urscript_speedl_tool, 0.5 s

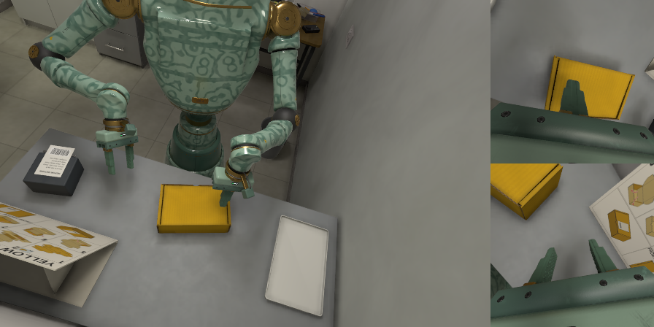R -244 776 465, 12 78 -61, -56 -46 -69, 57. L 79 758 367, -15 95 -28, -98 -17 -8, 0. Base. Camera 901, 16 82 56, 98 -19 0

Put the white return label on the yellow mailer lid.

speedl(in_tool([-0.219, 0.020, -0.097, -0.68, 0.05, -0.56]), a=5) # right
rq_move(169) # right
speedl(in_tool([0.000, 0.000, 0.000, 0.00, 0.00, 0.00]), a=5) # left
rq_move(255) # left
set_base([0.000, 0.000, 0.000])
